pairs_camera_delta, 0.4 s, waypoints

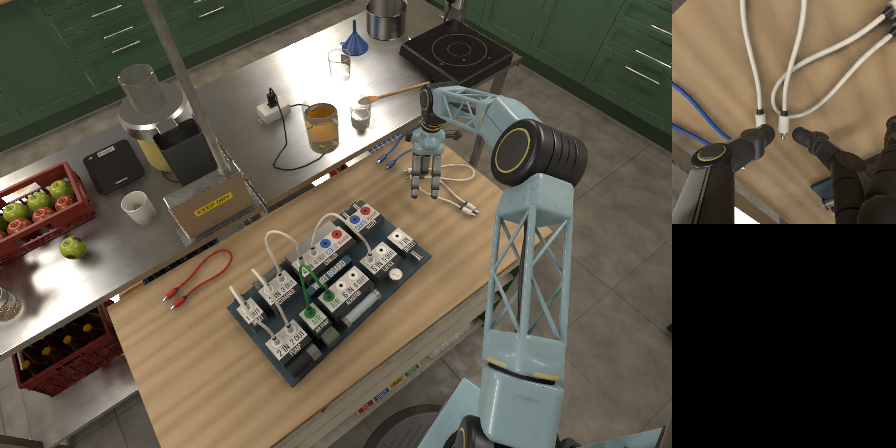R 269 -185 1328, -3 56 83, 2 83 -56, 22, tips 0 -24 176, 30 124 158, 0 21 177, -30 121 160. Base. Camera 1087, -7 -55 -83

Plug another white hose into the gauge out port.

position x=+3 y=+13 z=+20 rotation rx=+0.0 ry=-1.7 rz=+1.1 grip=-15 thumb thumb_x=+0 thumb_y=+1 thumb_z=+1 index index_x=+0 index_y=+1 index_z=-1 middle middle_x=+0 middle_y=-1 middle_z=+1 ring ring_x=+0 ring_y=+4 ring_z=-4
